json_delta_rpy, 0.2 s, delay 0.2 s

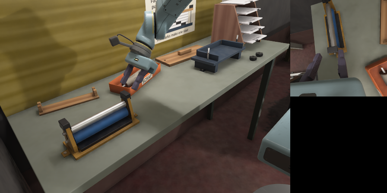R 548 367 126, 0 69 -72, 100 0 0, 45. Camera 65 682 410, 67 -54 -52, -66 -75 -7

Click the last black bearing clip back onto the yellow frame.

{"arm": {"position": {"x": -0.1, "y": -19.4, "z": 21.9}}}
